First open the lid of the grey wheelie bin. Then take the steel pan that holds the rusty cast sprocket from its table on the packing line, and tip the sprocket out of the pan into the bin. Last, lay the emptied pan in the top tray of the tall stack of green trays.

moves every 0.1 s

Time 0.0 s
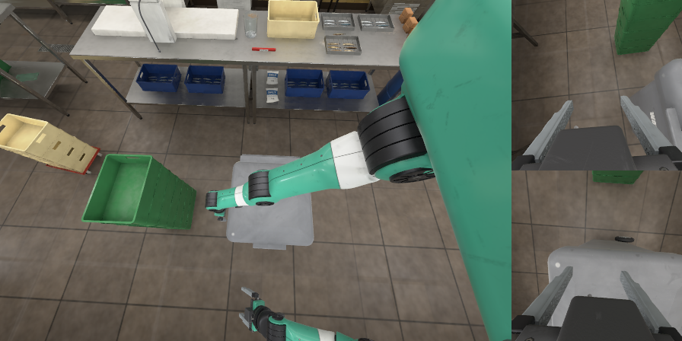C569 R464717278500600500506500600080e508613279 L488716184452588503506500600080e568627179

hold
B498502496
B491508485
B482517470
B474526455
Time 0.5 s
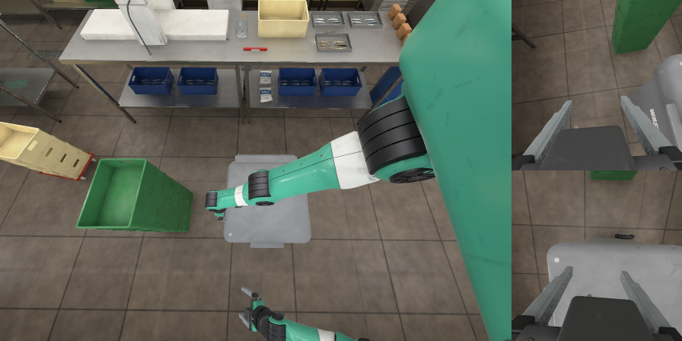C568 R464717278500600500506500600080e505613280 L488716185452588503506500600080e567627181

B467534442
B462540432
B458544426
B457546423
B457545423
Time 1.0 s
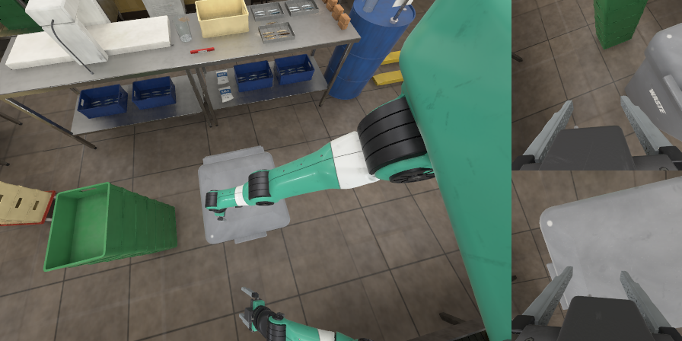C568 R464717278500600500506500600080e504613280 L488716184452588503506500600080e567627182

B459543426
B463538434
B469533444
B476525457
B484516471
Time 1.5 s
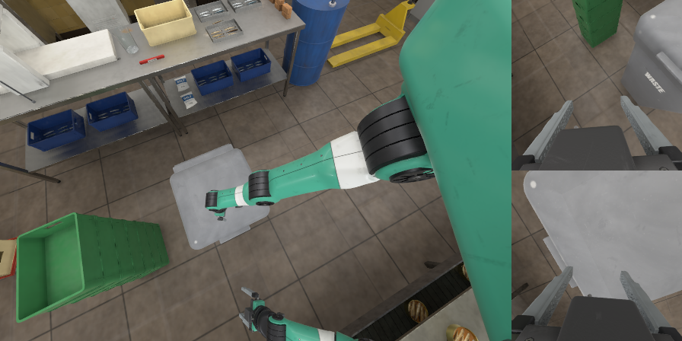C569 R464717278500600500506500600080e506613280 L488716184452588503506500600080e567627181

B492507486
hold
hold
hold
hold
hold
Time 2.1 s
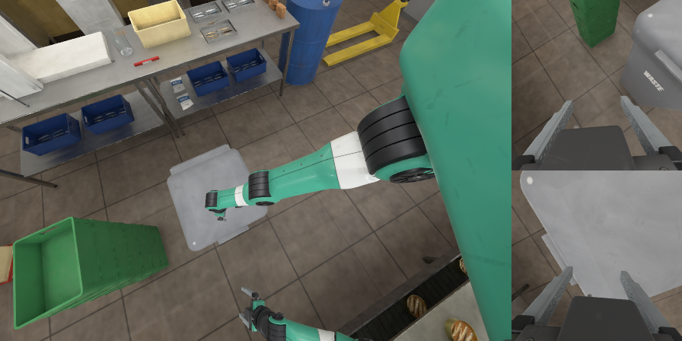C569 R464717278500600500506500600080e508613279 L488716184452588503506500600080e568627179

R498502507500501503468 L499499507502502501460
R495504515501503506500 L497498516505504502460
R492508530502505511500 L494496531509508503460
R489509542503508515500 L492494543513511505460
R489508552504509519500 L490490553516513507460
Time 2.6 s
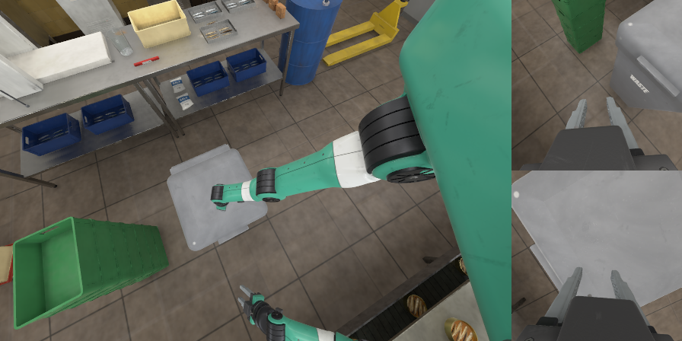C569 R462719288488599502513499599048e513616282 L486715195450585516515490598026e567627179

R491506558505510521500 L490486558518513508467
R495502561507510521500 L488481560518513510500
R499498562508511521500 L487477560519512512500
R504493561510511521500 L487474559519511513500
R509488560511511521500 L487471558519509514500
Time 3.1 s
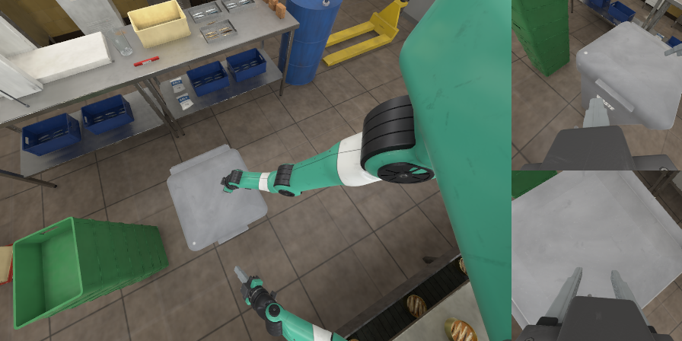C569 R460720310464592513526497596048e528624288 L481708216444571543533472590000e563628177

R514483559512511520500 L488474557515507514500
R518479557513511519500 L491481555511506513500
R522476553512512519500 L499495550502506512500
R524474547511513518500 L507507545494506510500
R526471542510515518500 L515516538486508509500
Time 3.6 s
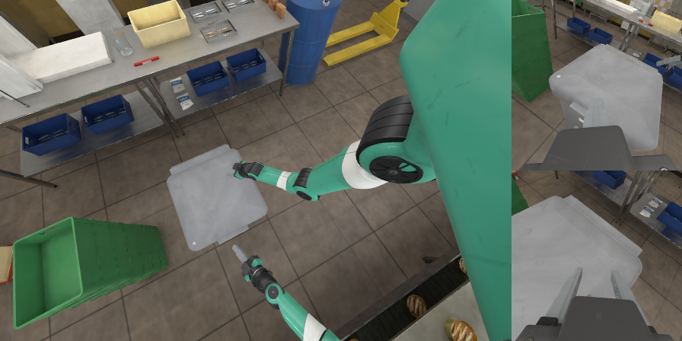C569 R467712332444576533543492590048e544628287 L478702238437555555546469583000e555629176

R528469538509516518500 L520520532482509509500
R531467536508516518500 L521520524481510508500
R535465535509516518500 L521518517482509507500
R538461533510516517500 L516514510486507505500
R541458531512516516500 L511509506490505504500
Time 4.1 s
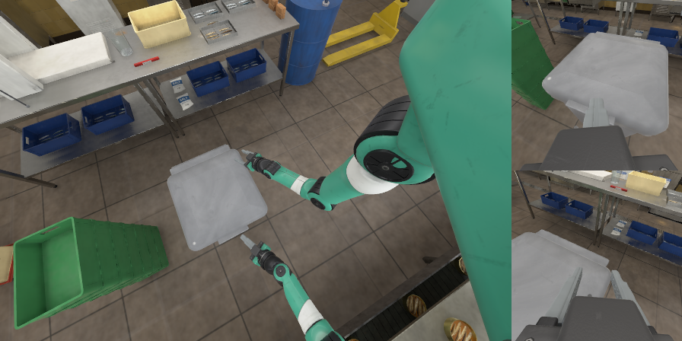C569 R481697348438554557565496576048e556629279 L487710248437560549559497581000e548629181

R545455528513516515500 L506505503
R547452526514516514500
R550450522515516513500
R551449519515516513500
R551449515515516512500
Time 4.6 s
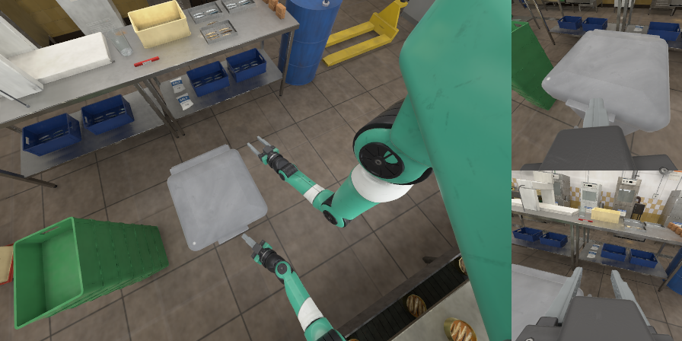C569 R500677357444529578581497559048e565628268 L488711249437561548561500580000e548629182

R549452511514516512500
R541460507511513510500
R531471504508510507500
R518483503505506504500
hold
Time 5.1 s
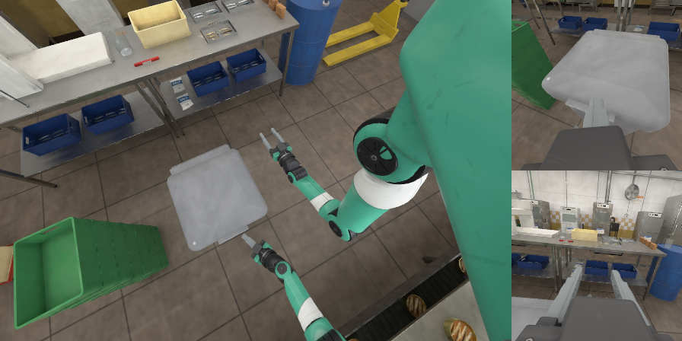C569 R513664359454513588589500546048e567625258 L488711249437561548561500580000e548629182

R503497501
hold
hold
hold
R500502500e500503499 L500502500e501504498
R500506500e500507499 L500505500e501508498
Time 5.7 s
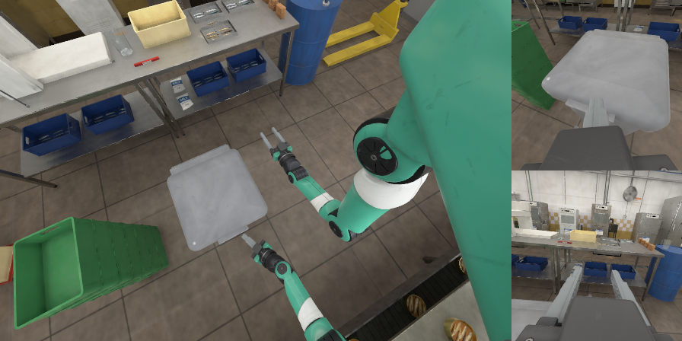C569 R514663359455513588589500546048e567625258 L488711249437561548560500580000e548629182

R500512500e500513499 L500512500e501514498
R500518500e500519499 L500519500e501519499
R500525500e500524500 L500526500e499524501
R500531500e499527502 L500531500e498527504
R500534500e499528503 L500534500e497527506
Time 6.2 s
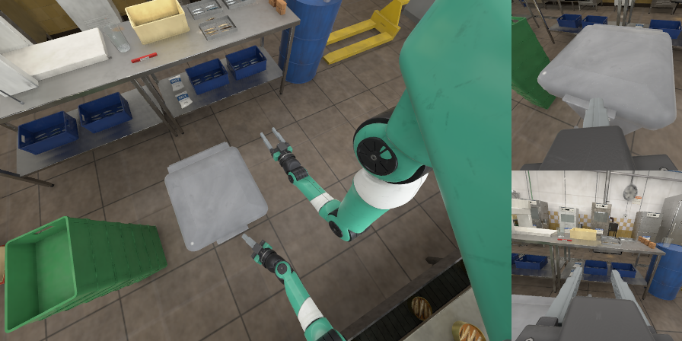C569 R514664359455513588589500546048e567624258 L488711249437561548560500580000e548628182

R500532500e499528502 L500532500e498527504
R500529500e500528501 L500529500e499527502
R500527500e500527500 L500528500e500527500
R500526500e500527499 L500527500e501527499
R500526500e500527499 L500527500e500528499
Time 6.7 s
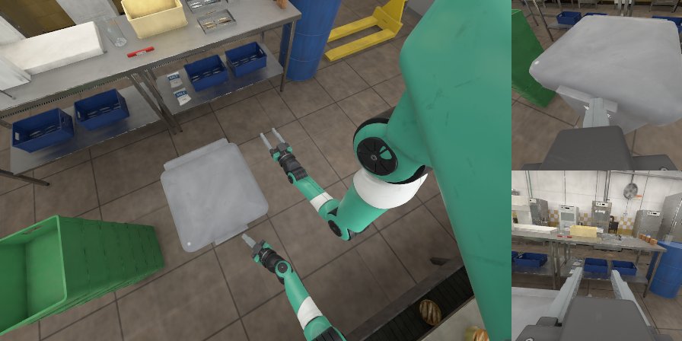C569 R514664359455512588589500546048e567624259 L488712249437561548561500580000e547628184

R500527500e500527499 L500527500e500528499
R500528500e500528500 L500528500e500528500
R500528500e500528500 L500528500e500528500
R500529500e500528500 L500528500e500528501
R500527500e500527500 L500527500e500527500
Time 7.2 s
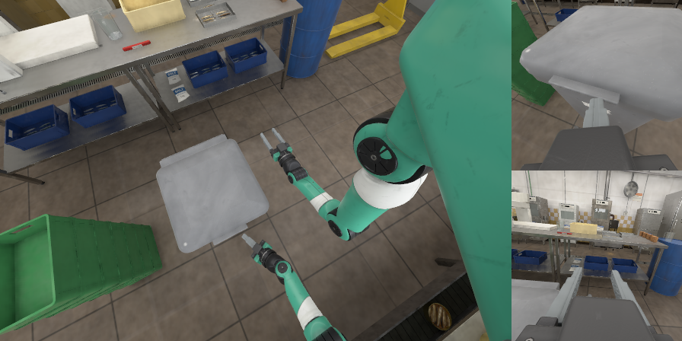C569 R514664359455513588589500546048e567624259 L488712249437561548561500580000e547628183

R500527500e500527500 L500527500e500527500
R500527500e500527500 L500527500e500527500
R500526500e500527499 L500527500e500527499
R500525500e501527499 L500526500e501527498
R500522500e501526497 L500522500e503528495
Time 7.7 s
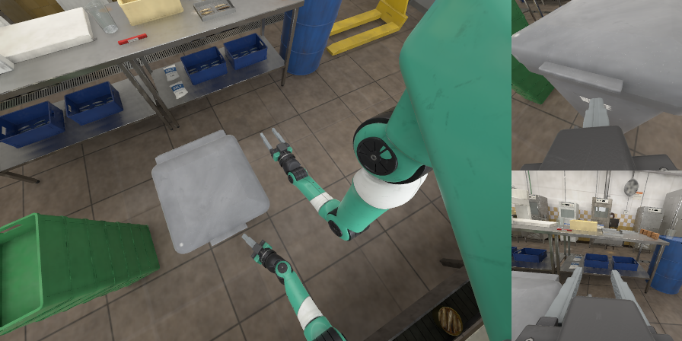C569 R514664359455513588589500546048e567624259 L488712249437561548560500580000e547628183

R500517500e501522497 L500517500e503523494
R500510500e501514498 Le503515495
hold
L500501500
hold
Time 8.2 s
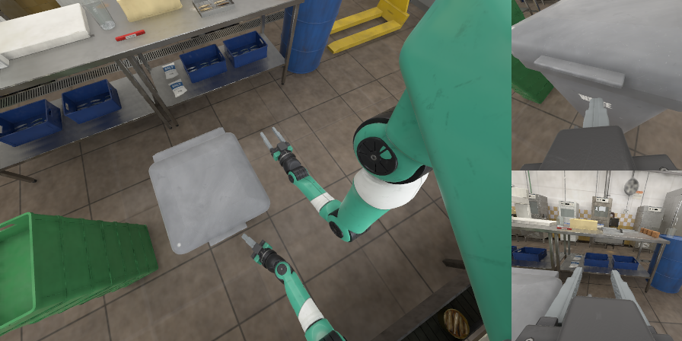C569 R514662359455513588589500546048e567625258 L488710249437561548560500580000e548629182

hold
L498501504
L495502508
L492502514
L491502517499500499500
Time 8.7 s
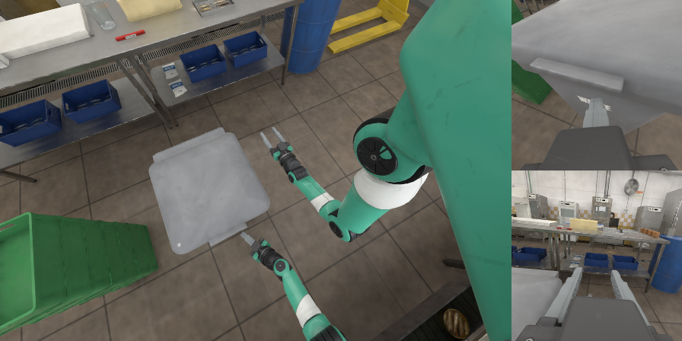C569 R514663359455513588589500546048e567625258 L486711252437561548561500580000e547629184

L492499516
L494495512
L496484506501500501500
L498473502
L499460501502500502500
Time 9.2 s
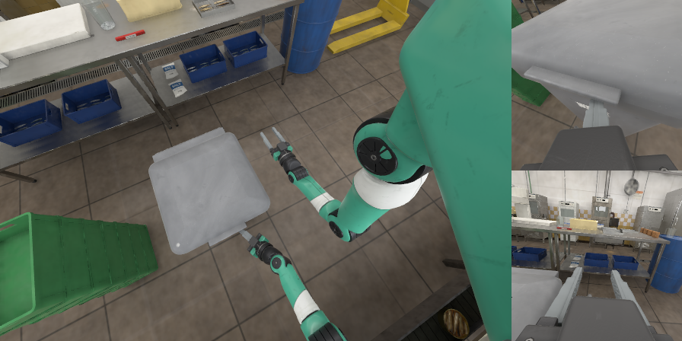C569 R514663360455513588589500546048e567625258 L484706255437561548560500580000e546629186

L499450502502500503500
L498441505503501503500
L496435507503501504500
L494431510504501504500
L492429513504500505500
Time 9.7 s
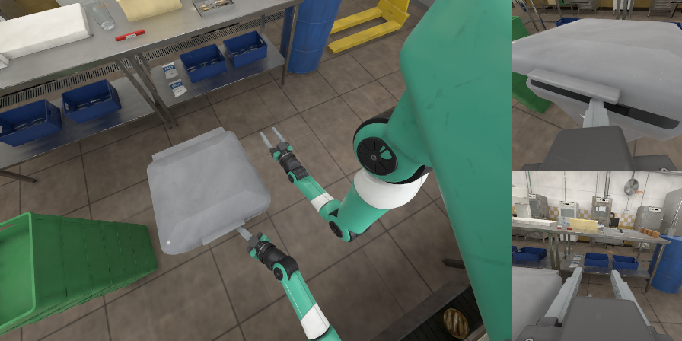C569 R514663359455513588589500546048e567625258 L484684256435558550561500579000e552629175

L491429516504500505500
L489429519504500505500
L487430522504500505500
L486431525504500505500
L484432527505499505500
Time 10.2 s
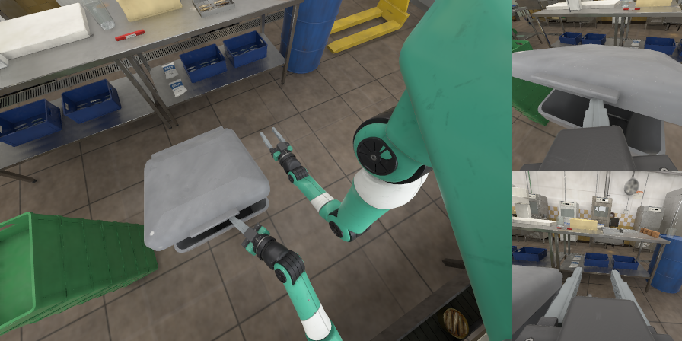C569 R514663359455513588589500546048e567625258 L480653264432552552561501579000e550629177

L483433530505499505500
R499500500 L482435532504499505500
R498500499 L481436534504500505500
R494500496 L480438537504500505500
R489501493 L479440538504500505500
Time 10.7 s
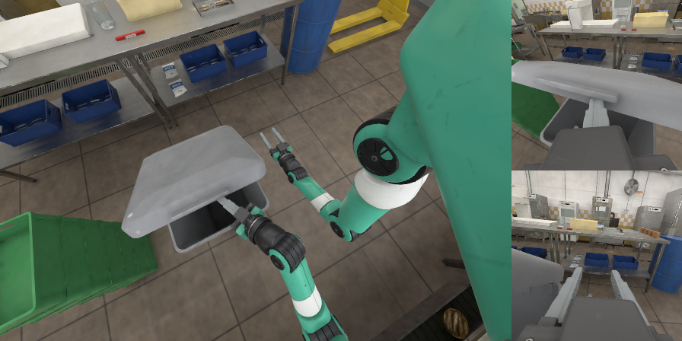C569 R513663358455513588589500546048e568625258 L473628277429545555561500579000e542628193

R485502490 L480445538504499504500
R482502489 L481451535503499504500
R480502488 L485463527503500503500
R477501488499500500500 L490475518
R471501485 L495486509
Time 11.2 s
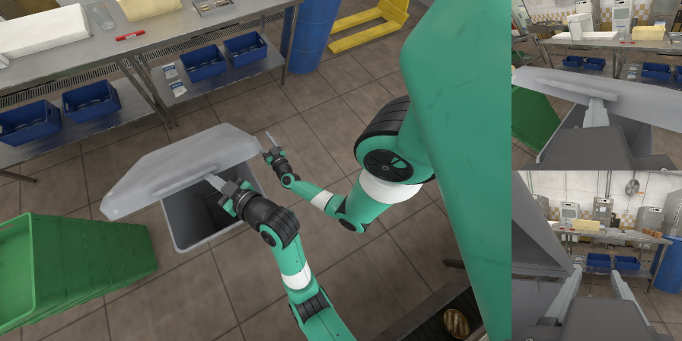C569 R506663354455512588589500546048e573625264 L467612288427540556561500579000e534622210

R465502483
R458502483
R456503487
R459503501
R465504515
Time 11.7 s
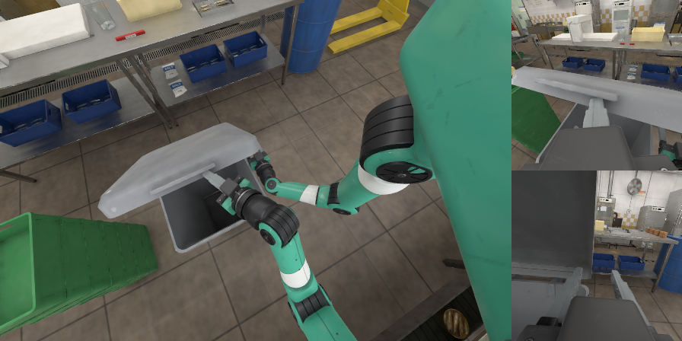C569 R489664349455513588589500546048e569628276 L467611289427540556561500579000e534621211

R473504526
R480504529
R487504523
R492503516
R496502508
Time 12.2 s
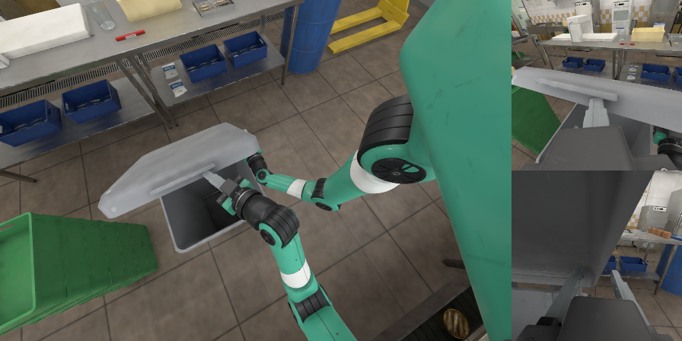C569 R482665359455513588589500546048e558629279 L467611289427540556561500579000e534622211

R498501504
hold
hold
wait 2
R499499500500500500496
hold
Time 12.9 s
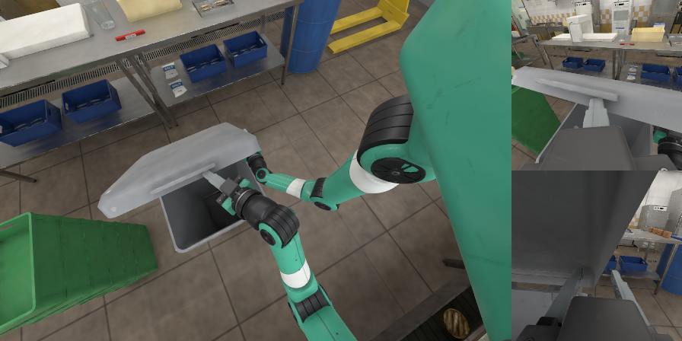C569 R482666359455513588589500546046e557629279 L467611289427540556561500579000e534621211

R498498500501500500496
R498498500501500500496
R499498501501500500496
R499498501500500501496
R499498502500500501496
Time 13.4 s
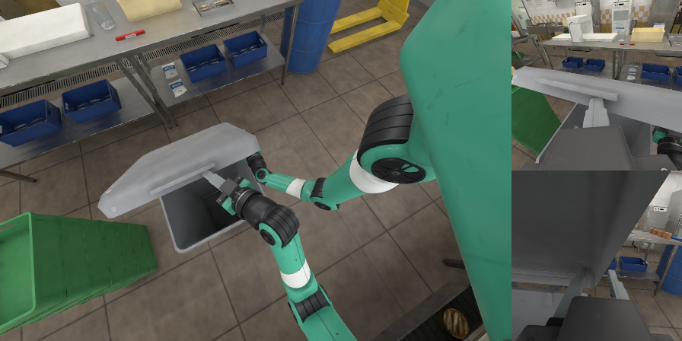C569 R481665359454513588589500546036e557629279 L467611289427540556561500579000e534621211

R498497503500500501496
R496492507500500500496
R493485513500500500496
R488476523499501500496
R484469531499501500496
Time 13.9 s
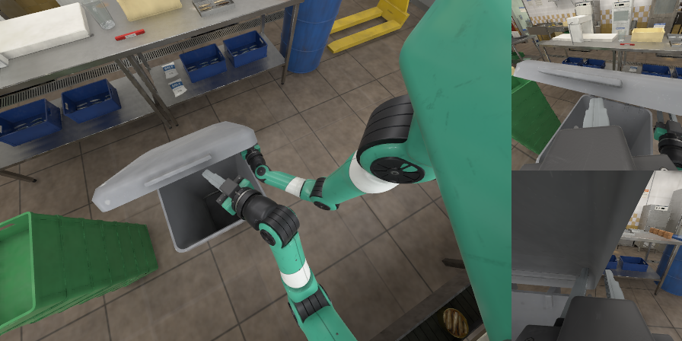C569 R480663361454514588589500546026e556629280 L467611289427539556561500579000e534621211

R481466538499501500496 L499501502
R479466541499500500496 L500504502500499499500
R478468543499500500496 L502513502499497495500
R478471544498500500496 L505524501498495491510
R478475546498500499496 L507536500496492486509
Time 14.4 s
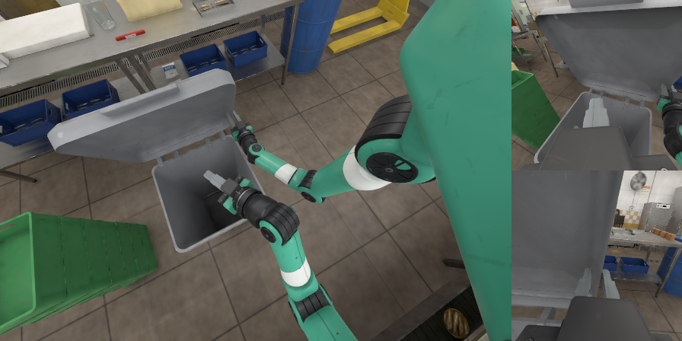C569 R473652375455517588589500546016e547629286 L467613289427542555560499580000e534621211

R477479547498500499496 L510545499495489483516
R476484548499500499496 L512549497494487481500
R476489548498500499497 L514550494494485481516
R477494546498500499497 L516548491494484482500
R478497543498500499500 L517547487493483483509
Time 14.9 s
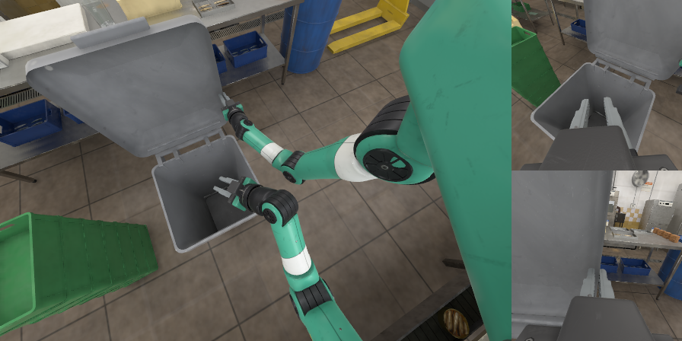C569 R462644396455520587589500546005e533623300 L472633287433564537542491590024e535620214

R480500536498500500497 L518544484492483484500
R483503531498500499500 L519542482491482486504
R486503524 L519538480491481488500
R489503517 L518534480492482490500
R493502510500500500500 L515525482493485492500
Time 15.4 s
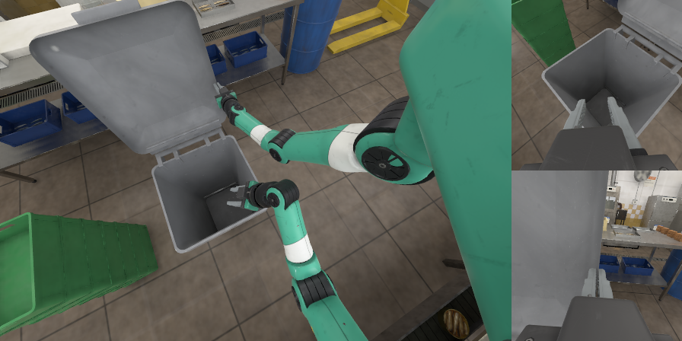C568 R455645410455523586589500546003e523614313 L480651280440579513516496599037e536618218

R496501504500500500534 L511517486495489494500
R498500500 L506509492
L503504496
L501501499499499499500
hold
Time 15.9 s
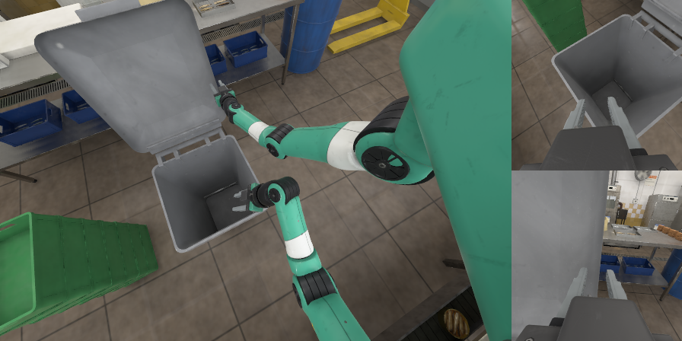C569 R454645411455523586589500546037e522612315 L483655277444582504506500600037e536617220

L500500500
hold
hold
hold
R503498493
R507496485
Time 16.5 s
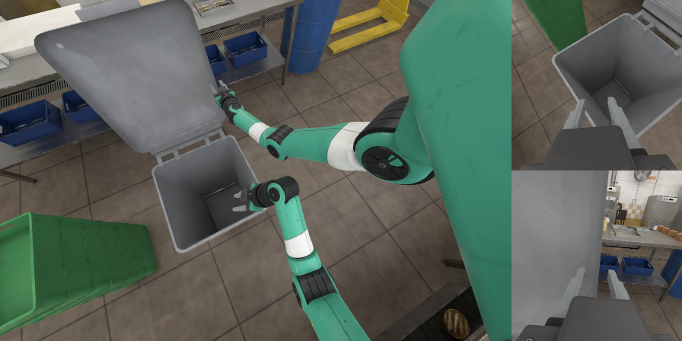C569 R455645411455523586589500546037e522613315 L483655277444583503506500600037e536617220

R512489474502500501500 L500501500
R515481468504499503500 L500501500501500500500
R516469473508500505500
R516459482513501508500
R517450494517504510500
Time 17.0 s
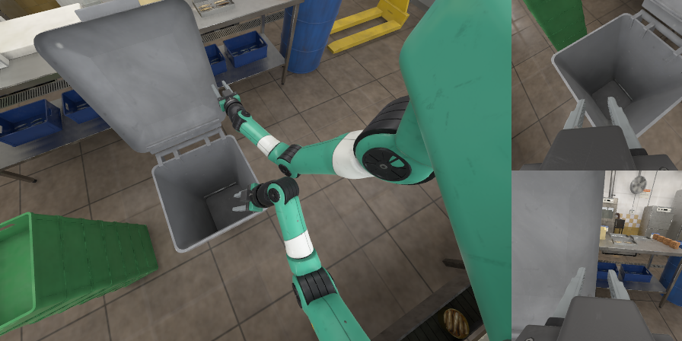C569 R461635400455512588589501546037e532622303 L483655277444583504506500600037e536617220

R518444500520505512500
R517441499521504512500
R515439496522502512500
R511439489522499512500
R507440483522497512500
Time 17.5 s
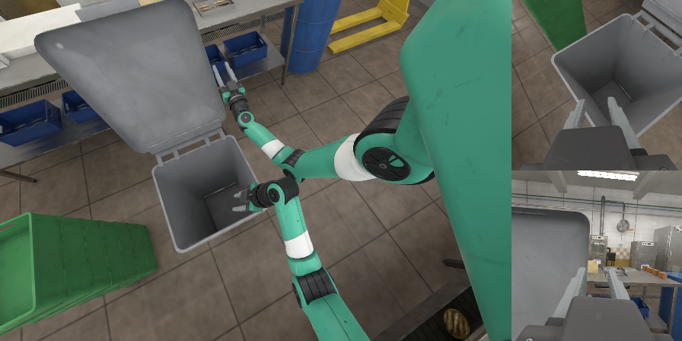C569 R467611398458479589590504543037e535624300 L483655277444583504506500600037e536617220

R502442476522494511500
R497445471522491509500
R492450465521487507500
R487456461520484504500
R483464457518482501500
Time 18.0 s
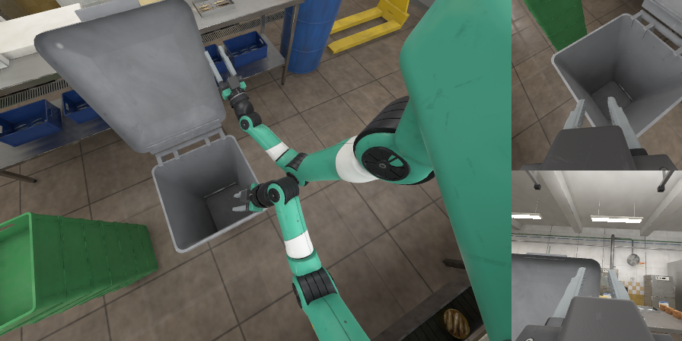C569 R466590386451451572583499556037e538625298 L483655277444583504506500600037e536617220

R479473455516481498500
R476483455513480494500
R474492456510480491500
R474502457508480487500
R475510459506481485500
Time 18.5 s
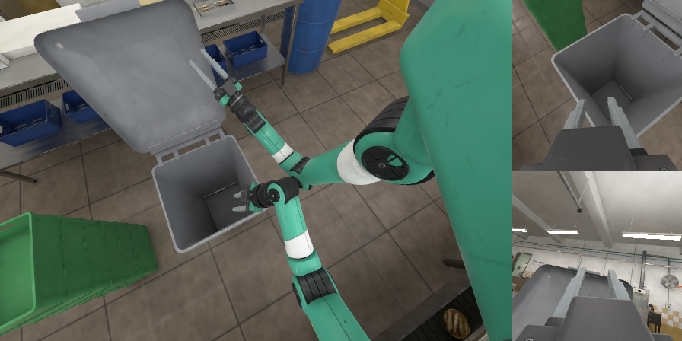C569 R458584369432446550566483573037e541627295 L483655277444583504506500600037e536617220

R475516459504481484500
R476521460503481483500
R478527462501482482500
R480533467499484480500
R484540474497487479500
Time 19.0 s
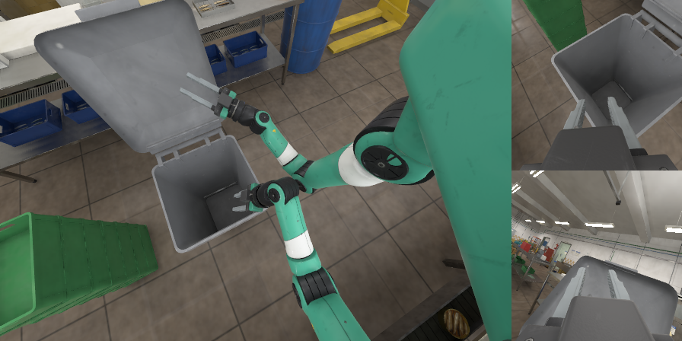C569 R448594352410465526538467586037e544627292 L483655277444583504506500600037e536617220

R488543480495489478500
R493547486493493477500
R497548492491496476500
R502549498490500477500
R506548503489503477500
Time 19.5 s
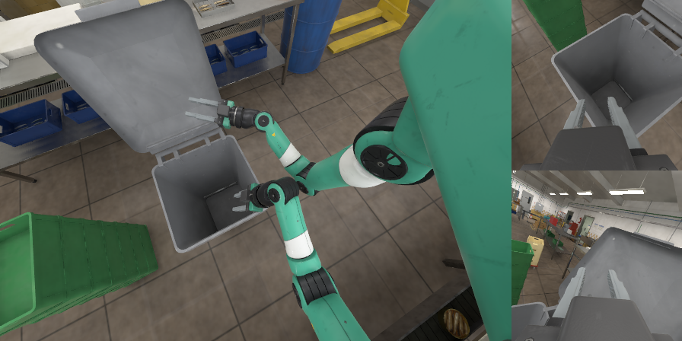C569 R446613347402498521520467592037e546628291 L483655277444583504506500600037e536617220

R511547508489506478500
R515545511489508479500
R519543515489511481500
R523541516489513481500
R526538515489513482500
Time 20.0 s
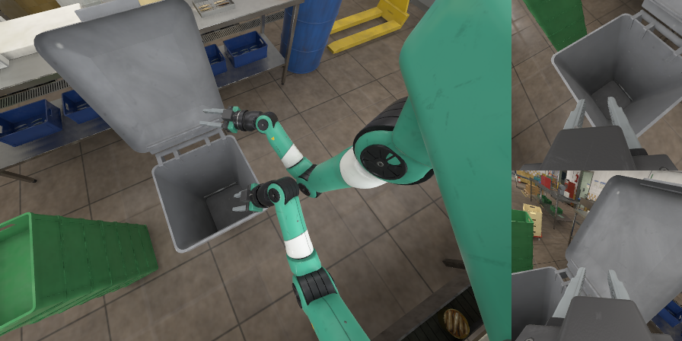C569 R453631352410529531524476594037e547628289 L483655277444583504506500600037e536617220

R529536512490512482500
R530534501490508482500
R531533488489504481500
R532531473488498481500
R533529463487494481500
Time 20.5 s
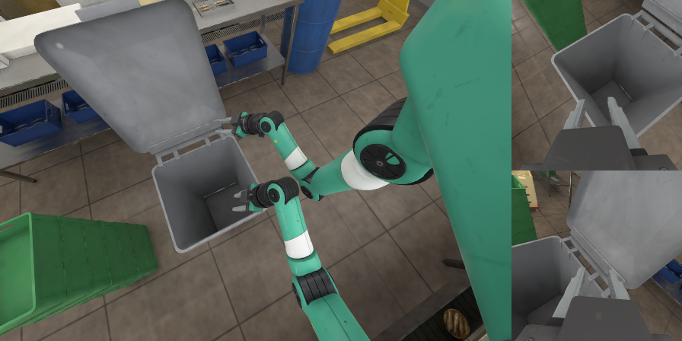C569 R464643351422553532527483595037e550629287 L483655277444583504506500600037e536617220

R535527456487491481500
R537524453487490481500
R539520453488490481500
R539517455488490482500
R533513463490492485500
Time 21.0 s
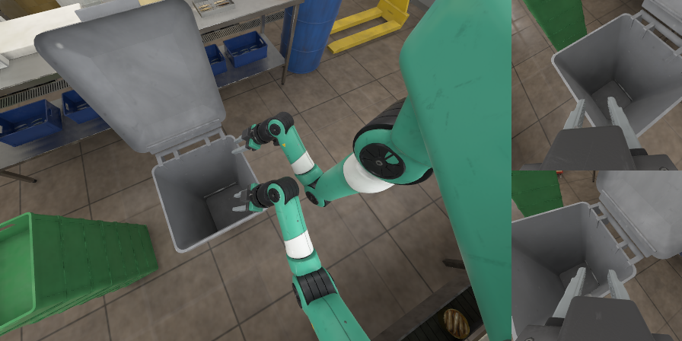C569 R481654331438578511511495599037e553629282 L483655277444583504506500600037e536617220

R524509473492494489500
R514505484
R506502492
hold
hold
R499500500500499500500
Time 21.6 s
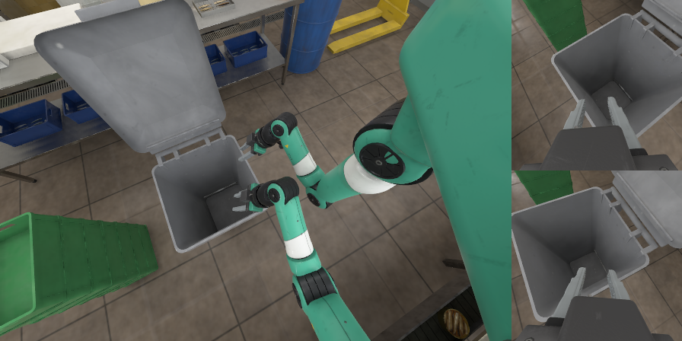C569 R486655326444583504507500600037e554629281 L483655277444583504506500600037e536617220

hold
R500500500
hold
B501500501
B502501505
B503502510
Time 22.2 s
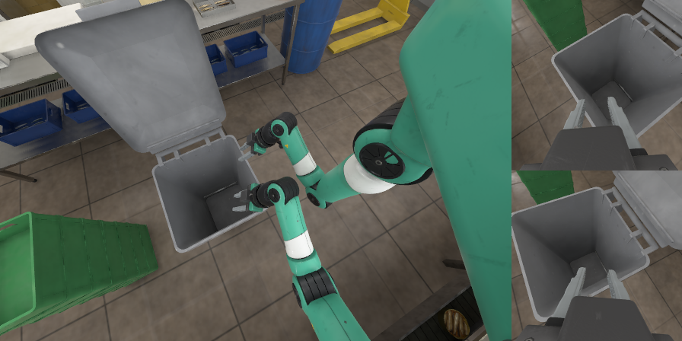C568 R486655326444583504507500600037e554629281 L483655277444583504506500600037e536617219

B505504516
B507506522
B509508528
B510509533
B512510538
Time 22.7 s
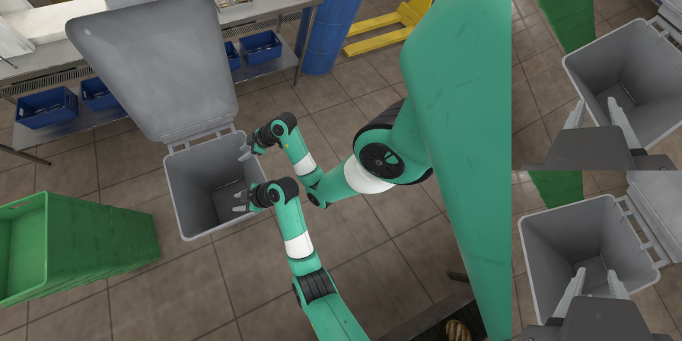C569 R486655326444583504507500600037e554629281 L483655277444583504506500600037e536617220

B513511543
B515513549
B516514554
B518516558
B519517562
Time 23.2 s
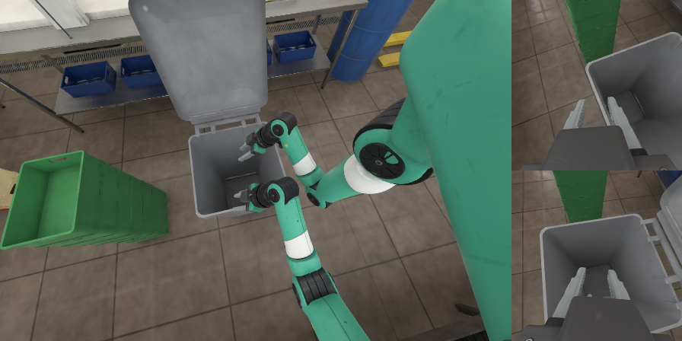C568 R486655326444583504507500600037e554629281 L483655277444583504506499600037e536617219

B520518566
B521519570
B522520574
B523521578
B524522581
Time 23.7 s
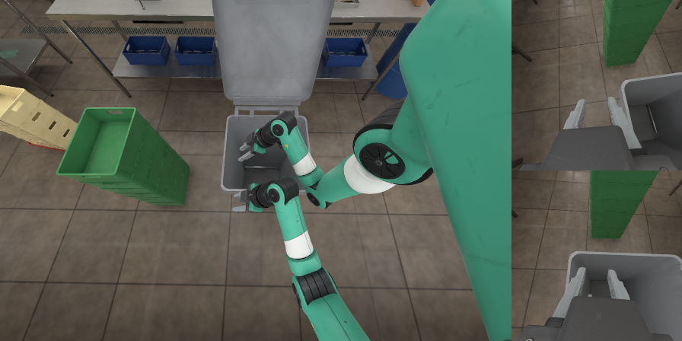C568 R486655326444583504507500600037e554629281 L483655277444583504506499600037e536617219

B525523583
B525524585
B526525587
B526525589
B527525591
